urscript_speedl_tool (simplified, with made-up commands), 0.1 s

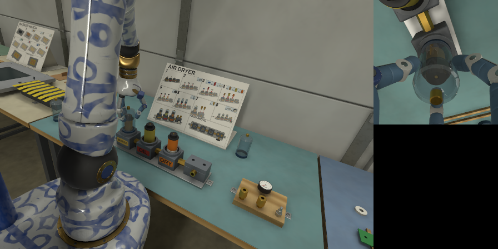R -172 372 694, 0 100 0, -99 0 -15, 44, tips 0 -29 146, 26 14 146, -26 17 146. Base. Camera 510, 6 48 87, 99 -13 0

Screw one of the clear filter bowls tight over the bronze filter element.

speedl(in_tool([0.000, 0.000, 0.000, 0.01, 0.00, 2.06]), a=5)
rq_move(203)
set_thumb([0.000, 0.000, 0.000])
set_index([0.000, 0.000, 0.000])
set_middle([0.000, 0.000, 0.000])
set_base([0.000, 0.000, 0.00])
